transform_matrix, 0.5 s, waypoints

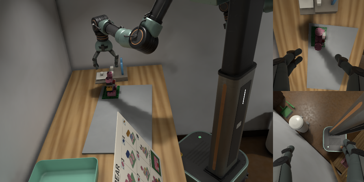R 46 -257 204, -34 -5 -94, -7 100 -3, 126, tips 0 -75 146, 12 74 147, -12 74 147. L 417 421 209, 0 0 -100, -68 -73 0, 88, tips 0 53 146, 12 -52 147, -12 -52 147. Base. Camera -647 1112 839, 65 -54 -54, -67 -74 -7
right matrix: -0.937 -0.070 -0.341 0.046 -0.055 0.997 -0.054 -0.257 0.344 -0.032 -0.938 0.204; gripper: 0.126; thumb: 0.000 -0.075 0.146; index: 0.012 0.074 0.147; middle: -0.012 0.074 0.147
left matrix: 0.733 -0.680 0.004 0.417 -0.680 -0.733 0.002 0.421 0.002 -0.004 -1.000 0.209; gripper: 0.088; thumb: 0.000 0.053 0.146; index: 0.012 -0.052 0.147; middle: -0.012 -0.052 0.147
base: 0.000 0.000 0.000

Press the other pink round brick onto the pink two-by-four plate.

right matrix: -0.938 -0.071 -0.340 0.045 -0.055 0.997 -0.055 -0.256 0.343 -0.033 -0.939 0.204
left matrix: 0.734 -0.680 0.001 0.359 -0.680 -0.734 -0.003 0.470 0.002 0.001 -1.000 0.219; gripper: 0.090; thumb: 0.000 0.054 0.146; index: 0.012 -0.053 0.147; middle: -0.012 -0.053 0.147
